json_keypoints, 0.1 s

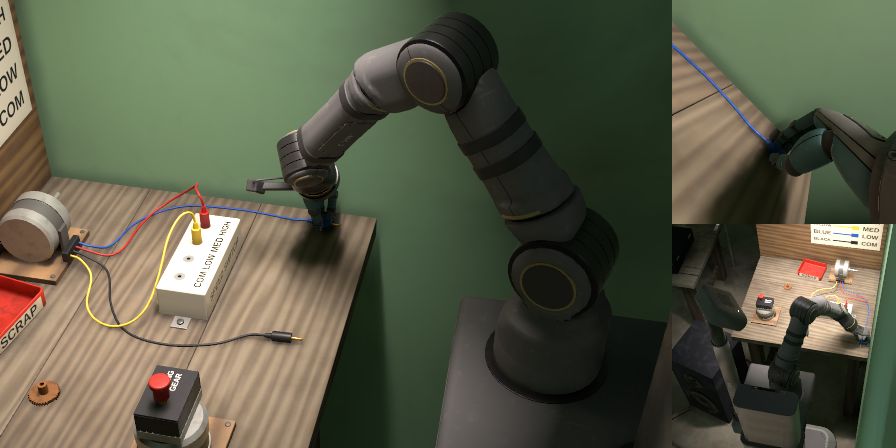R 403 -270 12, -3 0 -100, -5 -100 1, 9, tips 13 30 104, 18 51 105, 3 52 105. Base. Camera 133 909 960, 16 -77 -62, -98 -20 0
{"arm": {"points": [406.6, -269.4, 131.9, 403.7, -255.3, 11.9, 402.4, -284.5, 12.0], "thumb": [13.1, 29.8, 103.6], "index": [18.0, 51.5, 105.0], "middle": [3.2, 51.8, 104.6]}, "base": [0.0, 0.0, 0.000]}

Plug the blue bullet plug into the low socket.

{"arm": {"points": [407.5, -267.2, 142.7, 406.7, -257.0, 22.7, 405.7, -277.0, 22.7], "thumb": [14.1, 41.1, 99.7], "index": [17.4, 41.5, 101.7], "middle": [3.4, 47.4, 103.0]}, "base": [-0.1, 0.0, 0.000]}
